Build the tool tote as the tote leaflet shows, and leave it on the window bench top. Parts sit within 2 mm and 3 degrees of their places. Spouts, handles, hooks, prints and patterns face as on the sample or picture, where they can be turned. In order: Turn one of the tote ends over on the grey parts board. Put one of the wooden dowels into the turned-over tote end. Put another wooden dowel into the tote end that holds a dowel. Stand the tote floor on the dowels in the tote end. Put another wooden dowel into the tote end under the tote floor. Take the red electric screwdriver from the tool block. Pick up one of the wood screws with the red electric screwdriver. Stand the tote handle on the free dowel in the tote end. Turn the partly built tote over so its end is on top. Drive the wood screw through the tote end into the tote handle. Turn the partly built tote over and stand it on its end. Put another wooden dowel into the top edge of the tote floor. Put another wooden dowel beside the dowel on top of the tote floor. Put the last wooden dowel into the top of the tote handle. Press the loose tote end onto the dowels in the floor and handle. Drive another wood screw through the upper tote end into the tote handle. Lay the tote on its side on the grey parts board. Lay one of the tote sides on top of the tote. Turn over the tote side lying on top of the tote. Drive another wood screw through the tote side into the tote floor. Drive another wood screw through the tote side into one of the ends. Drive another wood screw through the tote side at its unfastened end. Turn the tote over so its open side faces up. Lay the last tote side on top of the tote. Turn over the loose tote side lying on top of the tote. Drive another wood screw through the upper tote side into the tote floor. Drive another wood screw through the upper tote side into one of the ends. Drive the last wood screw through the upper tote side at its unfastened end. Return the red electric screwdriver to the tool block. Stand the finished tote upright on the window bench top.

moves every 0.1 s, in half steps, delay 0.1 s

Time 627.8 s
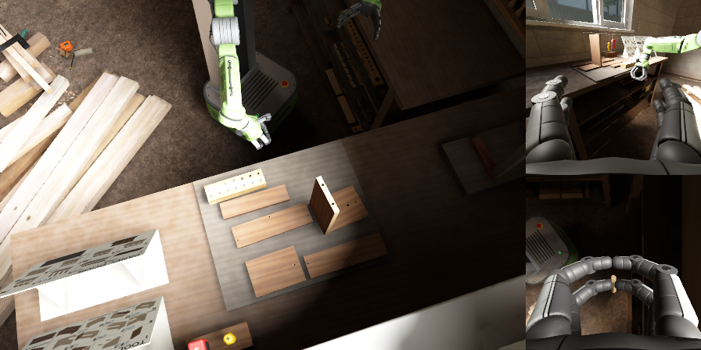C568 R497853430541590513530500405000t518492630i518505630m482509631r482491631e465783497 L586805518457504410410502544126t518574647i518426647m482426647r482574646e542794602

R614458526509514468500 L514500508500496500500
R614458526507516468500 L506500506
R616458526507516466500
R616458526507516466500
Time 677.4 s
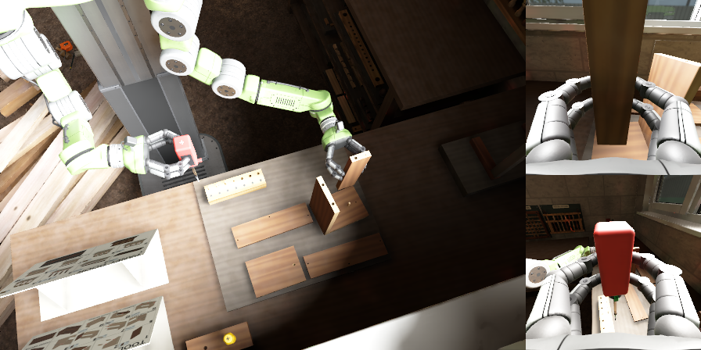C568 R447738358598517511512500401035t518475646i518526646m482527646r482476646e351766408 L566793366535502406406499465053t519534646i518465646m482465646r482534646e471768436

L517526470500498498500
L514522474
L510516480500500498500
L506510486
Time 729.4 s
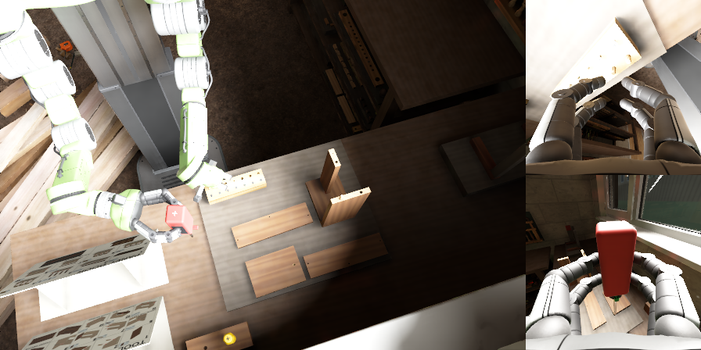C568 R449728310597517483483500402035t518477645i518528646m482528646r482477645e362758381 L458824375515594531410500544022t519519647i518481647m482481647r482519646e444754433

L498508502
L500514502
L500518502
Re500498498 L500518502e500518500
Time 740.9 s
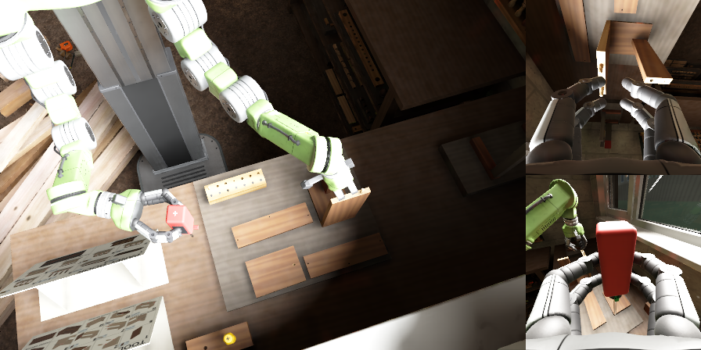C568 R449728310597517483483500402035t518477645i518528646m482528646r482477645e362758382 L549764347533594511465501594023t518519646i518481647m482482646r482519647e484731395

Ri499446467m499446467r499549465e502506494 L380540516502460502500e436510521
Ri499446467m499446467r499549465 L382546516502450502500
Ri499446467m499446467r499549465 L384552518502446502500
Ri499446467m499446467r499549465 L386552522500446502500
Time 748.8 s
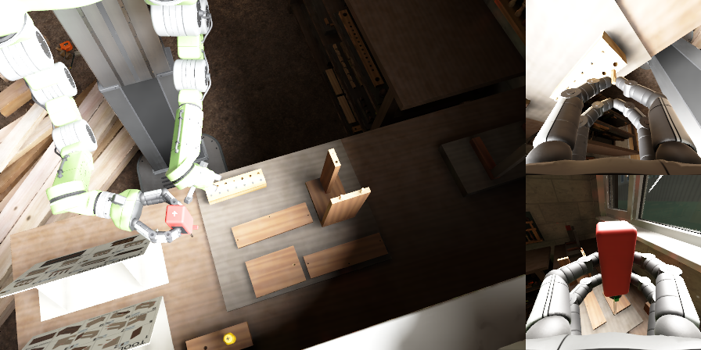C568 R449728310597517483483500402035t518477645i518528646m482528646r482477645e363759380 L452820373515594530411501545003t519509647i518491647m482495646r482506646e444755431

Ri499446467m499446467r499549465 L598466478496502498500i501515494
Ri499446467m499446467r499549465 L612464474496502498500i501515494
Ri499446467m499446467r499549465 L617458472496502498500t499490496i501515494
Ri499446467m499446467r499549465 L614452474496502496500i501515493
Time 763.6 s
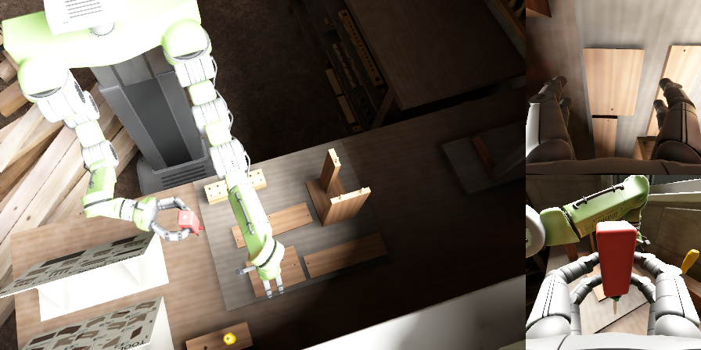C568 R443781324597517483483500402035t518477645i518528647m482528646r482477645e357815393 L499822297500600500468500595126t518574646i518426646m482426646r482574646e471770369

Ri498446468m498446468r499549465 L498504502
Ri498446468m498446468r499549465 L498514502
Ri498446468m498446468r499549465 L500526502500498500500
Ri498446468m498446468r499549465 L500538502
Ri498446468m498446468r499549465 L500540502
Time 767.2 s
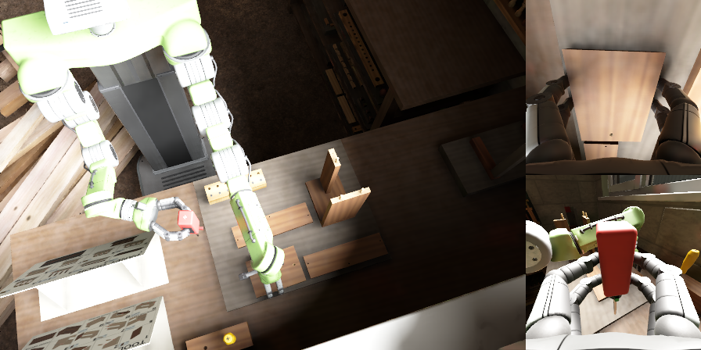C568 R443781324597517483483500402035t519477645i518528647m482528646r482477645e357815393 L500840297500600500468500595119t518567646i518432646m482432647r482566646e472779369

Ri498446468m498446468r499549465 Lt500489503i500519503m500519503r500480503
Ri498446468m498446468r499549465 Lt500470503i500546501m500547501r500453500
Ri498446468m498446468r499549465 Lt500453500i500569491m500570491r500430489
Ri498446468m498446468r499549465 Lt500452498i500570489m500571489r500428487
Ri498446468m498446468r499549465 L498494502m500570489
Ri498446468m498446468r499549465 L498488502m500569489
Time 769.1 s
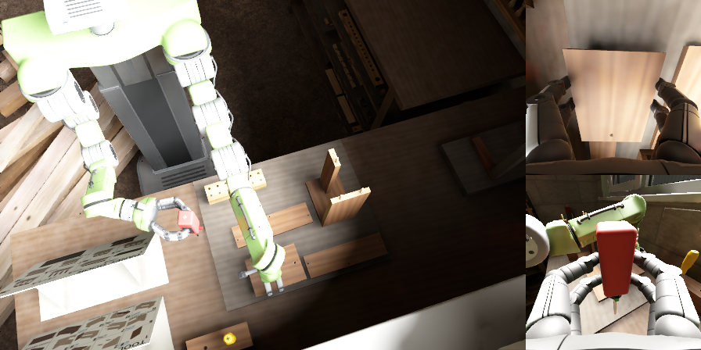C568 R443780324597517483483500402035t519477645i518528647m482528646r482477645e357815393 L500831297500600500468500595113t518565647i518436647m482436647r482564647e472775369

R498448504i498446468m498446468r499549465e502456496 L498448504e502454498
R498444504i498446468m498446468r499549465e502454494 L498444504e502448496
R498446502i498446468m498446468r499549465e502454494 L498446504e500448498
R498452502i498446468m498446468r499549465e500454498 L498452504e500452498
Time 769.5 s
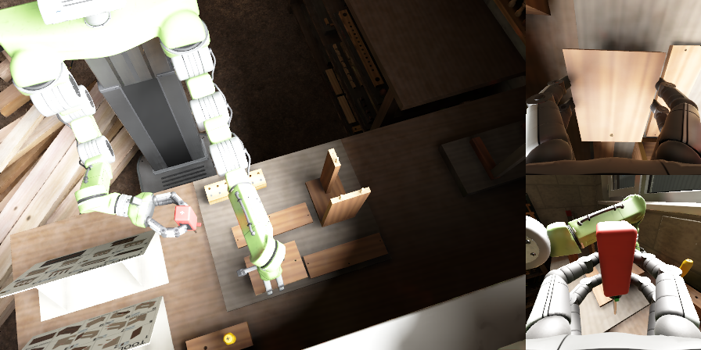C568 R443771324597517483483500402035t519477645i518528647m482528646r482477645e358806392 L500822297500600500468500595113t518565647i518436647m482436647r482564647e472767369

R498454502i498446468m498446468r499549465e500454500 L498452504e500452498
R498450504i498446468m498446468r499549465e500454498 L498448504e500450498
R498452504i498446468m498446468r499549465e500456498 L498450504e500452498
R498452504i498446468m498446468r499549465e502456498 L498452504e500454496
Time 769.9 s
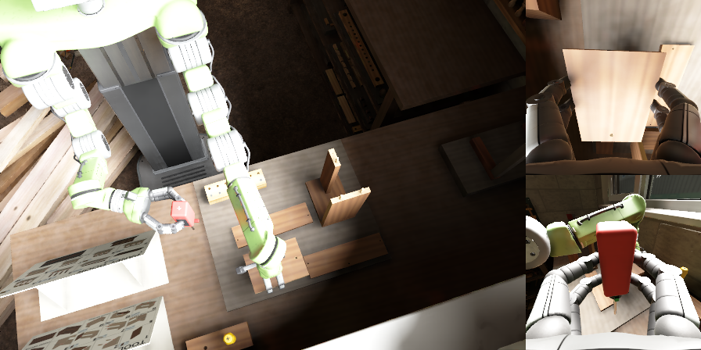C568 R443760324597517483483500402035t519477645i518528647m482528646r482477645e358796392 L500811297500600500467500595113t518565647i518436647m482436647r482564647e472756369

R498454502i498446468m498446468r499549465e500456498 L498454502e502454496
R498456502i498446468m498446468r498549465e500456498 L498454502e500454496
R498458502i498446468m498446468r498549465e500458500 L498456504e500454498
R498460502i498446468m498446468r498549465e500460500 L498458504e500456498
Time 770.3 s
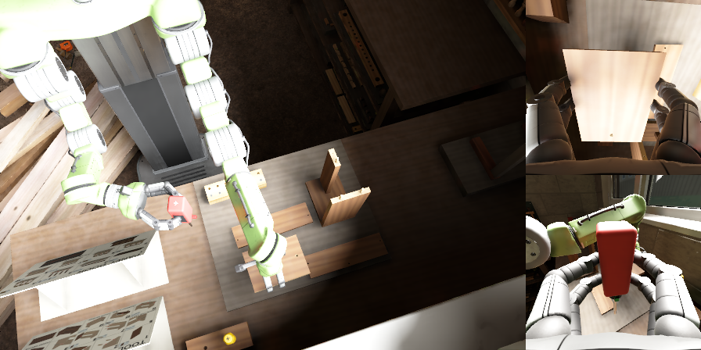C568 R443751324597517483483500402035t519477645i518528647m482528646r482477645e358787392 L500802297500600500468500595113t518565647i518436647m482436647r482564647e472747369

R498466504i498446468m498446468r498549465e500462502 L498464504e500462498
R498478504i498446468m498446468r498549465e500476502 L498478504e500476498
Ri498446468m498446468r498549465 Le500488500
Ri498446468m498446468r498549465
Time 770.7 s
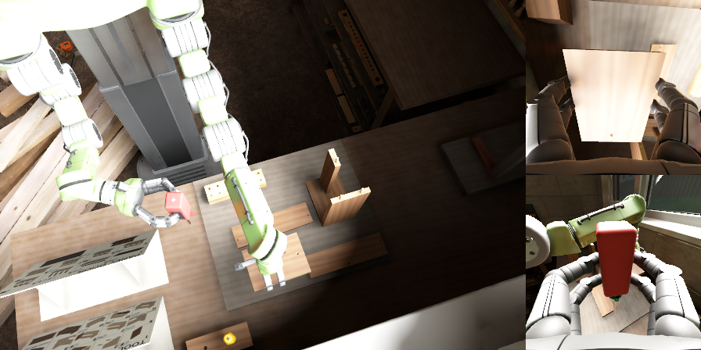C568 R443745324597517483483500402035t519477645i518528647m482528646r482477645e357779393 L500797297500600500468500595113t518565647i518436647m482436647r482564647e472740369

Ri498446468m498446468r498549465
Ri498446468m498446468r498549465
Ri498446468m498446468r498549465
Ri498446468m498446468r498549465 L500488508500498500500
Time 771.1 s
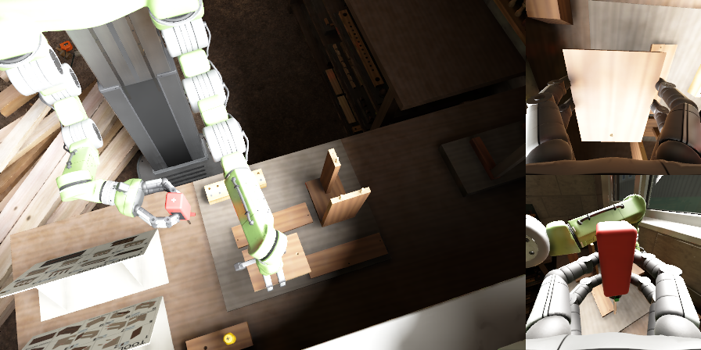C568 R443745324597517483483500402035t519477645i518528647m482528646r482477645e357779393 L500797297500600500468500595113t518565647i518436647m482436647r482564647e472740369

Ri498446468m498446468r498549465 L508476516500492500500
Ri498446468m498446468r498549465 L522456526500484500500
Ri498446468m498446468r498549465 L537434543500472498500
Ri498446468m498446468r498549465 L551416553500462498500
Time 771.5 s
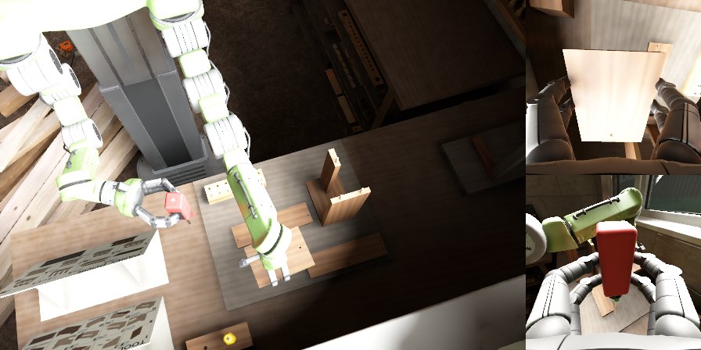C568 R443745324597517483483500402035t519477645i518528647m482528646r482477645e357779393 L503791300500600500460500592113t518565647i518436647m482436647r482564647e473738371

Ri498446468m498446468r498549465 L557410563500456500500e529462529
Ri498446468m498446468r498549465e502500496 L561410567500452500500e533462529
Ri498446468m498446468r498549465e502502496 L567416571502448500500e535460529
Ri498446468m498446468r498549465e502502496 L569424573502446500500e537460529
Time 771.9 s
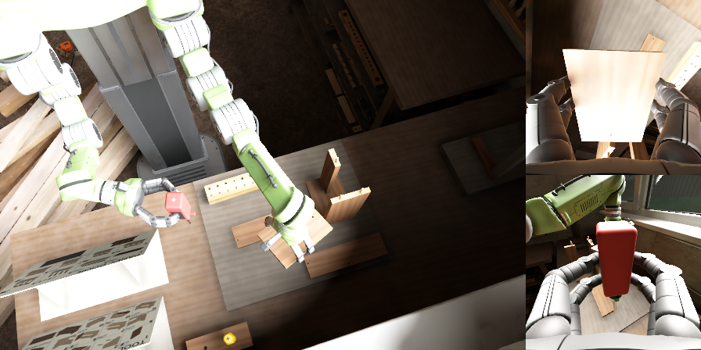C568 R443745324597517483483500402035t518477645i518528647m482528646r482477645e357779393 L516773313500600499432501573113t518565647i518436647m482436647r482564647e478731378

Ri498446467m498446468r498549464e502502496 L573432577502444500500e537462533
Ri498446467m498446468r498549464e502502496 L577444583502440500500e539464537
Ri498446468m498446468r498549465 L578458587500436500500e539476537
Ri498446468m498446468r498549465e502502496 L578476589500434500500e539486541
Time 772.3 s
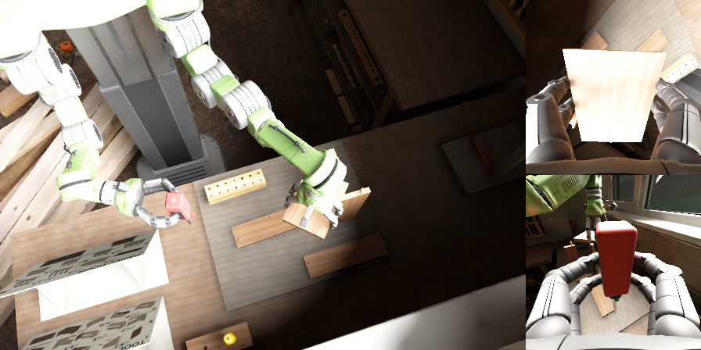C568 R443745324597517483483500402035t518477645i518528646m482528646r482477644e357780393 L532761329500600500408500539113t518565647i518436647m482436647r482564647e486724386

Ri498446468m498446468r498549465 L578496589502434500500e539500539
Ri498446468m498446468r498549465e500498500 L573512583502438500500e537516535
Ri498446468m498446468r498549465 L561524573502446498500e531524531
Ri498446468m498446468r498549465 L545526559500456498500
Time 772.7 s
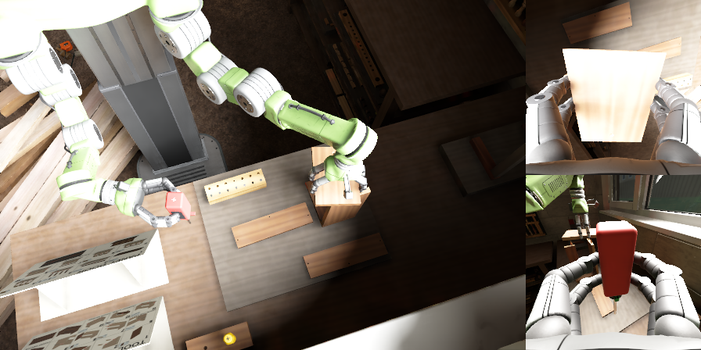C568 R443745324597517483483500402035t518477645i518528647m482528646r482477644e357780392 L549761347499600500400499493113t518565647i518436647m482436647r482564647e494724395

Ri498446468m498446468r498549465 L529524543500468498500
Ri498446468m498446468r498549465 L520516528500480498500
Ri498446468m498446468r498549465 L510510518502488500500
Ri498446468m498446468r498549465 L504504510502494500500
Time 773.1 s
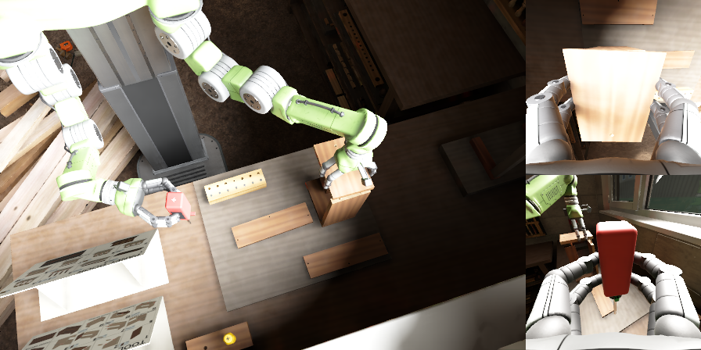C568 R443745324597517483483500402035t518477645i518528647m482528646r482477644e357780392 L556767355500600499404500472113t518565647i518436647m482436647r482564647e497728400

R496498502i498446468m498446468r498549465
Ri498446468m498446468r498549465
Ri498446468m498446468r498549465
Ri498446468m498446468r498549465
Ri498446468m498446468r498549465 Lt500454498i500570488r500428486
Ri498446468m498446468r498549465 L496496504
Ri498446468m498446468r498549465
Ri498446468m498446468r498549465
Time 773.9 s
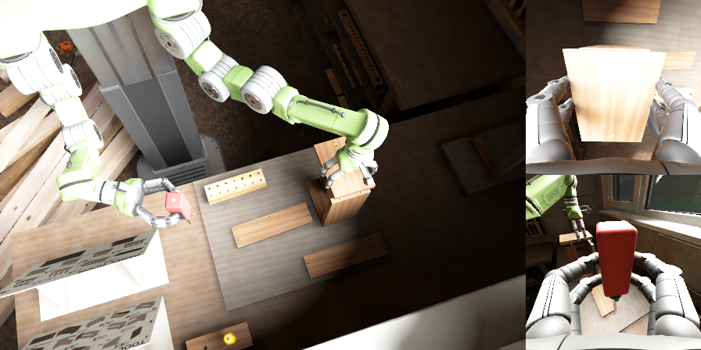C568 R443745324597517483483500402035t518477645i518528647m482528646r482477644e357780393 L557767355500600500405500470113t518565647i518436647m482436647r482564647e498729400

Ri498446468m498446468r498549465
Ri498446468m498446468r498549465
Ri498446468m498446468r498549465
Ri498446468m498446468r498549465
Ri498446468m498446468r498549465
Ri498446468m498446468r498549465
Ri498446468m498446468r498549465 L494494500
Ri498446468m498446468r498549465
Ri498446468m498446468r498549465
Ri498446468m498446468r498549465
Ri498446468m498446468r498549465
Ri498446468m498446468r498549465
Ri498446468m498446468r498549465 L496498504
Ri498446468m498446468r498549465 L496500504500498500500
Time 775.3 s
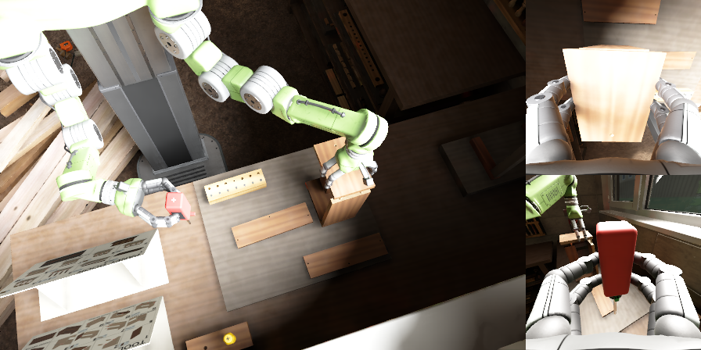C568 R443745324597517483483500402035t518477645i518528647m482528646r482477644e357780393 L556767355500600500405500470113t518565647i518436647m482436647r482564647e498728400

Ri498446468m498446468r498549465 L496502504
Ri498446467m498446468r498549465 L496504504498498500500
Ri498446467m498446468r498549465 L498506504
Ri498446468m498446468r498549465 L498508504
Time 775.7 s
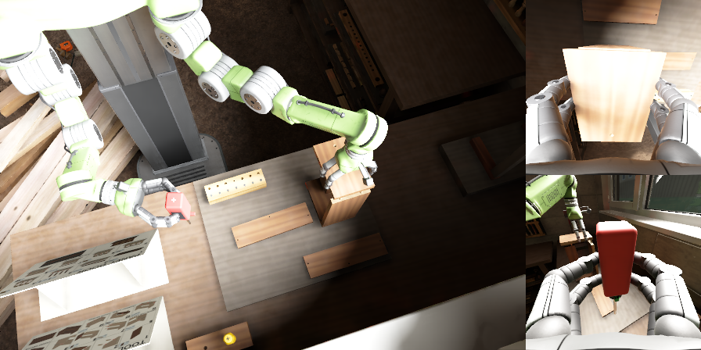C568 R443745324597517483483500402035t518477645i518528647m482528646r482477644e357780393 L556768355500600500405500469113t518565647i518436647m482436647r482564647e497730400

Ri498446468m498446468r498549465 L496508502
Ri498446468m498446468r498549465 L494508502
Ri498446467m498446468r498549465 L496512502
Ri498446467m498446468r498549465 L498514504
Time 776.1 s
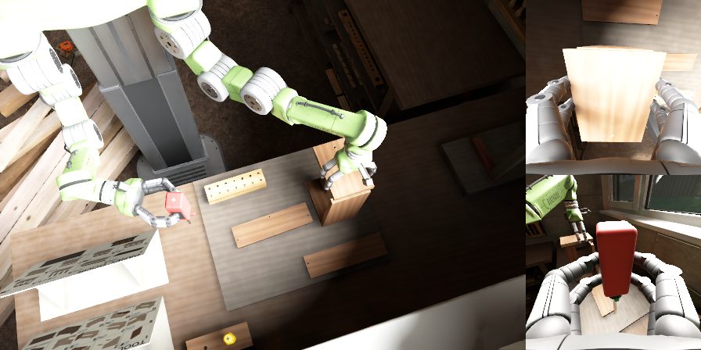C568 R443745324597517483483500402035t518477645i518528647m482528646r482477644e357780393 L556771355500600499405499469113t518565647i518436647m482436647r482564646e497731400

Ri498446468m498446468r498549465 L498522504
Ri498446468m498446468r498549465 L498528504
Ri498446467m498446468r498549465 L498532502
Ri498446467m498446468r498549465 L498536502
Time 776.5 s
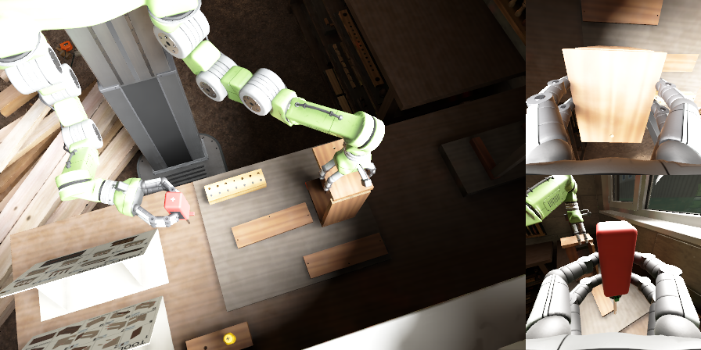C568 R443745324597517483483500402035t518477645i518528647m482528646r482477644e357780392 L556772355501600498405500469113t518565647i518436647m482436647r482564646e497733400

Ri498446467m498446468r498549465 L498536504t500452498m500570489r500429488
Ri498446468m498446468r498549465 L498538504
Ri498446468m498446468r498549465
Ri498446467m498446468r498549465
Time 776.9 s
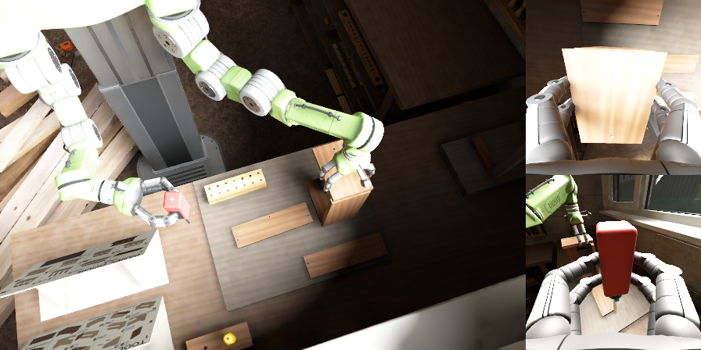C568 R442745324597517483483500402035t518477645i518528646m482528646r482477644e358780392 L556773355501600498405500469113t519565647i518436647m482436647r482564646e497734400

Ri498446467m498446468r498549465
Ri498446467m498446468r498549465
Ri498446468m498446468r498549465
Ri498446468m498446468r498549465
Ri498446467m498446468r498549465
Ri498446467m498446468r498549465
Ri498446467m498446468r498549465
Ri498446467m498446468r498549465
Ri498446467m498446468r498549465 Lt500461500i500558495m500558495r500441494
Ri498446467m498446468r498549465 L498528504t500485502i500523503m500523503r500477503
Ri498446467m498446468r498549465 L498522504502498502500t500501500i500500501m500500501r500500501
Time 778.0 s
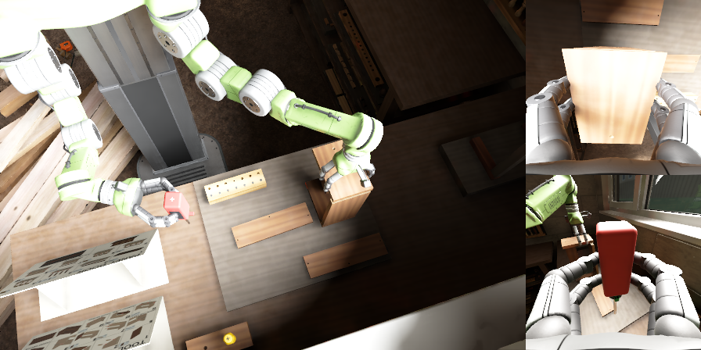C568 R442745324597517483483500402035t518477645i518528646m482528646r482477644e358780392 L556774355501600498405500469113t519565647i518436647m482436647r482564646e497734400

Ri498446467m498446468r498549465 L498512502500498500500t500501500i500499500m500499500r500501500
Ri498446467m498446468r498549465 L496500502t500502500i500499500m500499500r500502500
Ri498446467m498446468r498549465 L496484504t500501500i500499500m500499500r500501500
Ri498446467m498446468r498549465 L494480504t500504500i500496500m500496500r500504500
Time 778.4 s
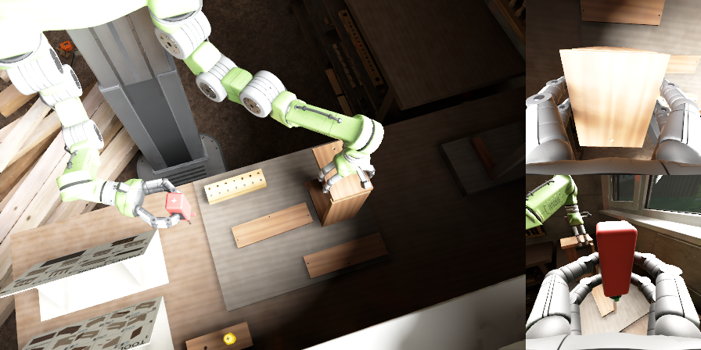C568 R443745324597517483483500402035t518477645i518528646m482528646r482477644e358780392 L556775355501600498405500468119t518568647i518433646m482433647r482567646e497735401

Ri498446467m498446468r498549465 L494476504t500504500i500495500m500495500r500505500
Ri498446467m498446468r498549465 L496472504498502500500i500497500m500497500r500503500e504488496
Ri498446467m498446468r498549465 L498474502t500501500m500500501
Ri498446467m498446468r498549465 L498482502t500499500m500501500
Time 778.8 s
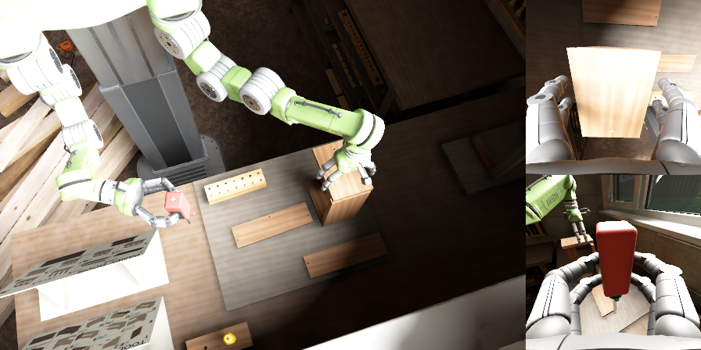C568 R443745324597517483483500402035t518477645i518528646m482528646r482477644e357780392 L556770355501600498405500469126t518572647i518429646m482428646r482572646e497732401

Ri498446467m498446468r498549465 L496488500
Ri498446467m498446468r498549465 L496494502
Ri498446467m498446468r498549465
Ri498446467m498446468r498549465
Ri498446467m498446468r498549465 Lt500498500i500503500m500502500r500497500
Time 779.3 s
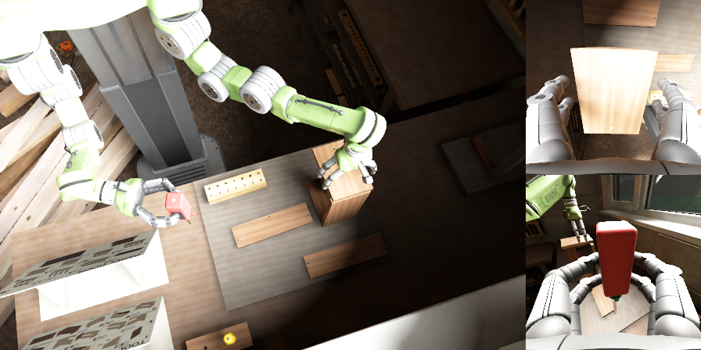C568 R443745324597517483483500402035t518477645i518528646m482528646r482477644e358780392 L556768355501600497405500469126t518571647i518429646m482429647r482571646e497730401

Ri498446467m498446468r498549465 Lt500492500i500509500m500508500r500491500
Ri498446467m498446468r498549465 Lt500488500i500512500m500512500r500487500
Ri498446467m498446468r498549465 Lt500490500i500512500m500512500r500488500
Ri498446467m498446468r498549465 Lt500493500i500512500m500511500r500488500
Ri498446467m498446468r498549465 Lt500495500i500512500m500512500r500488500
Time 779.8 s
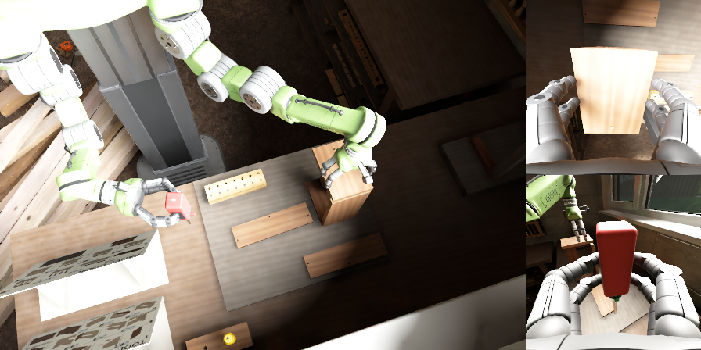C568 R443745324597517483483500402035t518477645i518528646m482528646r482477644e358780392 L556768355501600497405500469104t518560647i518441647m482440647r482559646e497730401

Ri498446467m498446468r498549465 Lt500495500i500505500m500505500r500494500
Ri498446467m498446468r498549465 Lt500494500i500505500m500505500r500495500
Ri498446467m498446468r498549465 Lt500492500m500503500
Ri498446467m498446468r498549465 Lt500495501i500515500m500515500r500484500
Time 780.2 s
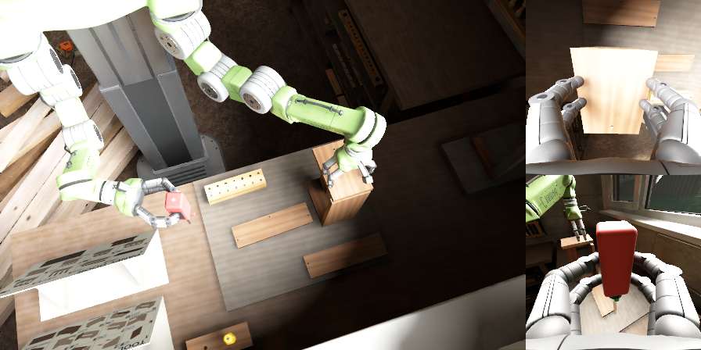C568 R443745324597517483483500402035t518477645i518528646m482528646r482477644e358780392 L556768355501600497405500469089t518554647i518450647m482449647r482550646e497730401

Ri498446467m498446468r498549465 Lt500502500i500501500m500501500r500499500
Ri498446467m498446468r498549465 Lt500499499m500499500
Ri498446467m498446468r498549465 Lt500498499
Ri498446467m498446468r498549465 L498500498
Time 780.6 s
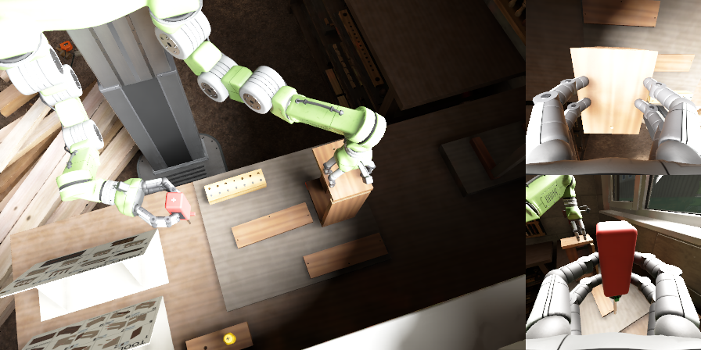C568 R443745324597517483483500402035t518477645i518528646m482528646r482477644e358780392 L556768355501600497405500469079t518551647i518455647m482455647r482544647e497730401

Ri498446467m498446468r498549465 L498502496
Ri498446467m498446468r498549465 L498508494
Ri498446467m498446468r498549465 L498512494
Ri498446467m498446468r498549465 L498516496
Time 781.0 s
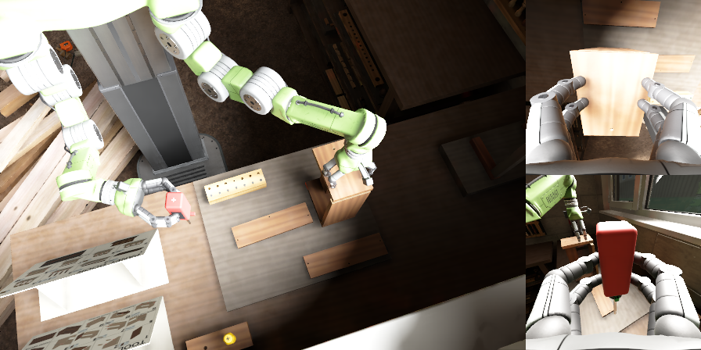C568 R443745324597517483483500402035t518477645i518528646m482528646r482477644e358780392 L556769354501600498405500469079t518547646i518453647m482453647r482547646e497731400

Ri498446467m498446468r498549465 L498524498
Ri498446467m498446468r498549465 L498532500r500501501
Ri498446467m498446468r498549465 L500540500
Ri498446467m498446468r498549465 L500548500
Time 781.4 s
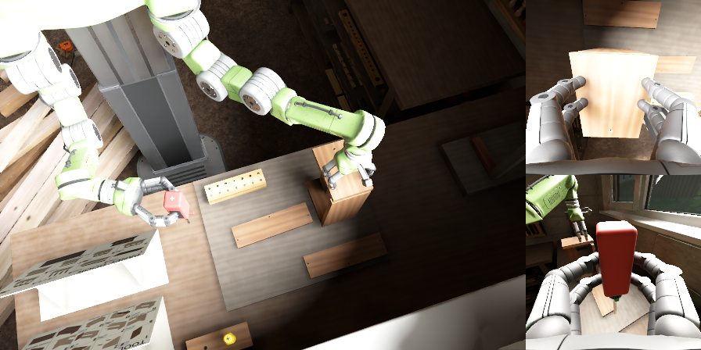C568 R442745325597517483483500402035t518477645i518528646m482528646r482477644e358780392 L556769354502600498405501469079t518547646i518453647m482452646r482547645e498732400

Ri498446467m498446468r498549465 L500554500
Ri498446467m498446468r498549465 L500560500
Ri498446467m498446468r498549465 L502562500m500502502r500503503
Ri498446467m498446468r498549465 L502564500m500503502
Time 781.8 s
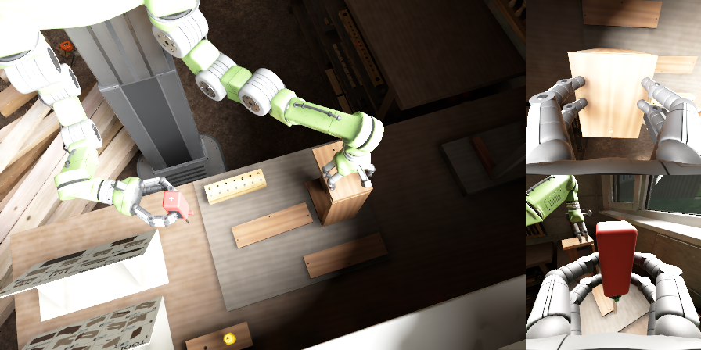C568 R442745325597516483483500402035t518477645i518528646m482528646r482477644e358780392 L556771354502600498405501469080t518547646i518452646m482451645r482546645e498733399

Ri498446467m498446468r498549465 L502564500i500501501r500503504
Ri498446467m498446468r498549465 Lm500504502r500504504
Ri498446467m498446468r498549465
Ri498446467m498446468r498549465 Li500502500m500505502r500505504
Ri498446467m498446468r498549465 Lr500505504
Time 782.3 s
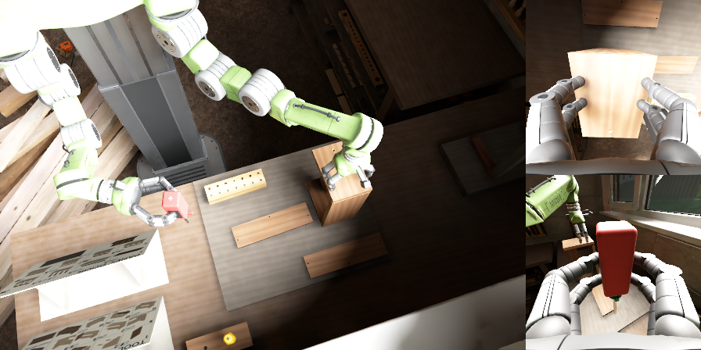C568 R441745325597516483483500402035t518477645i518528646m482528646r482477644e358780392 L556772354502600498405501469080t518547646i518451647m482451646r482546645e498733399

Ri498446467m498446468r498549465 L502562500r500506504
Ri498446467m498446468r498549465 Lm500505502r500506504
Ri498446467m498446468r498549465 Li500502501m500505503r500506504
Ri498446467m498446468r498549465
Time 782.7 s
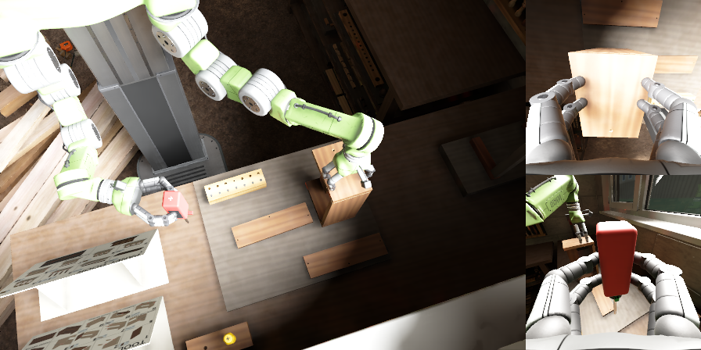C568 R442745325597516483483500402035t518477645i518528646m482528646r482477644e358780392 L556772354501600498405501469079t518547646i518452646m482451646r482546646e498733399

Ri498446467m498446468r498549465 Lm500506503r500507504
Ri498446467m498446468r498549465
Ri498446467m498446468r498549465 Li500501500
Ri498446467m498446468r498549465 Li500499500r500508503
Ri498446467m498446468r498549465 L500562500i500499499
Ri498446467m498446468r498549465 L500556500m500506501r500509502
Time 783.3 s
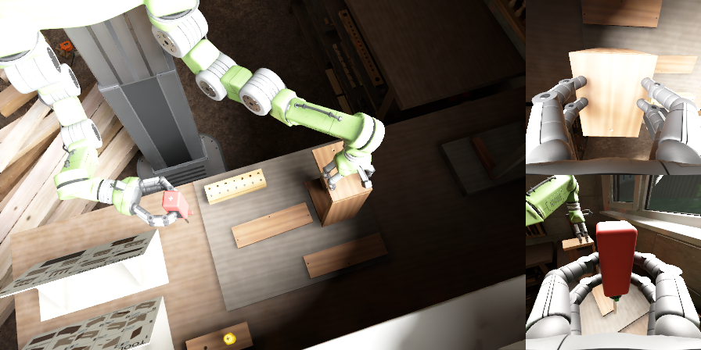C568 R442745325597516483483500402035t518477645i518528646m482528646r482477644e358780392 L556771354501600498405500469078t518547646i518454647m482452647r482546647e498732399

Ri498446467m498446468r498549465 L500544500
Ri498446467m498446468r498549465 L498526500
Ri498446467m498446468r498549465 L498510496r500509501e492514500
Ri498446467m498446468r498549465 L502500482498500498500r500509500e502508490
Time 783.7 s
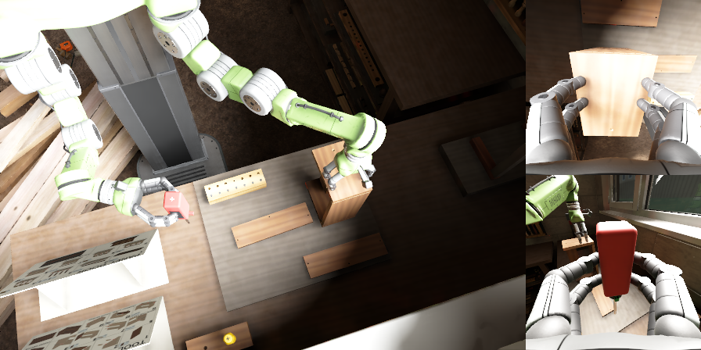C568 R443745324597517483483500402035t518477645i518528646m482528646r482477644e358780392 L556771354500600499405500469079t518547646i518453646m482453647r482547648e498731399

Ri498446467m498446468r498549465 L505494470m500504500
Ri498446467m498446468r498549465 L507498468m500502500r500502499
Ri498446467m498446468r498549465 L506506474m500499499r500495498
Ri498446467m498446468r498549465 L502516486m500496499r500493498
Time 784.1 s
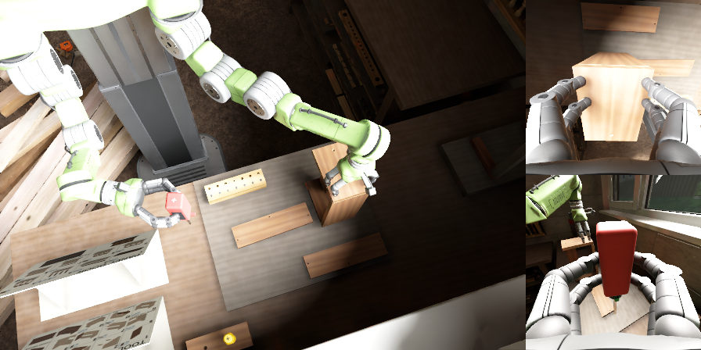C568 R443745324597517483482500402035t518477645i518528646m482528646r482477644e358780392 L558771349500600499405500469079t518547646i518453646m482457648r482555648e500730396

Ri498446467m498446468r498549465 L498524496498500500500m500495499r500493499
Ri498446467m498446468r498549465 L498534502m500495500r500494500
Ri498446467m498446468r498549465 L500542502r500494500
Ri498446467m498446468r498549465 L502550502m500496501r500493501
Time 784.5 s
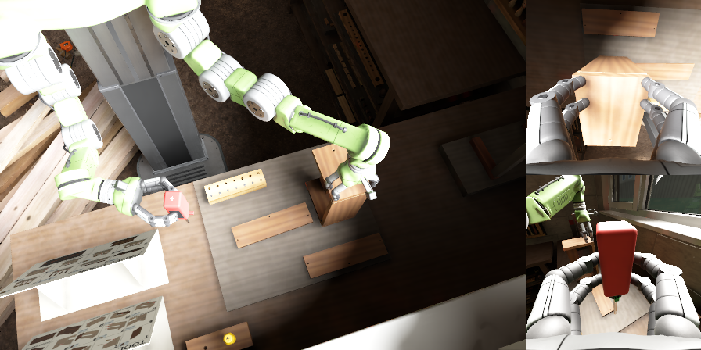C568 R442745325597517483483500402035t518477645i518528646m482528646r482477644e358780392 L558772346501600498405500469079t518547646i518453646m482454646r482551646e501731394

Ri498446467m498446468r498549465 L502558502
Ri498446467m498446468r498549465 L504562502r500493503
Ri498446467m498446468r498549465 L506564504i500501501m500497502r500493503
Ri498446467m498446468r498549465 L506564504r500492504
